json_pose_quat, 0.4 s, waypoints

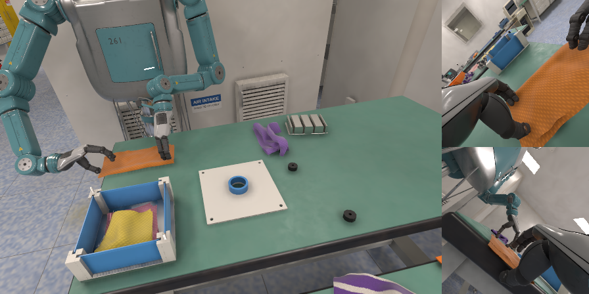R 384 -136 5, 4 76 -65, 2 65 76, 55, tips 15 12 125, 21 82 126, 4 82 126. L 382 69 15, 0 0 -100, -100 2 0, 50, tips 15 -14 124, 21 -79 125, 4 -80 125. Base. Camera 1102 175 503, -81 10 -57, 18 98 -8
{"right": {"position": [0.384, -0.136, 0.005], "rotation": [0.011, 0.018, 0.907, 0.420], "gripper": 0.055, "thumb": [0.015, 0.012, 0.125], "index": [0.021, 0.082, 0.126], "middle": [0.004, 0.082, 0.126]}, "left": {"position": [0.382, 0.069, 0.015], "rotation": [0.001, -0.699, 0.716, -0.001], "gripper": 0.050, "thumb": [0.015, -0.014, 0.124], "index": [0.021, -0.079, 0.125], "middle": [0.004, -0.080, 0.125]}, "base": [0.000, 0.000, 0.000]}

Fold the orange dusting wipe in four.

{"right": {"position": [0.383, -0.133, 0.024], "rotation": [0.012, 0.017, 0.906, 0.422], "gripper": 0.056, "thumb": [0.015, 0.011, 0.125], "middle": [0.004, 0.082, 0.125]}, "left": {"position": [0.381, 0.068, 0.014], "rotation": [-0.001, -0.698, 0.716, 0.000], "gripper": 0.049, "thumb": [0.015, -0.015, 0.125], "middle": [0.003, -0.079, 0.126]}}
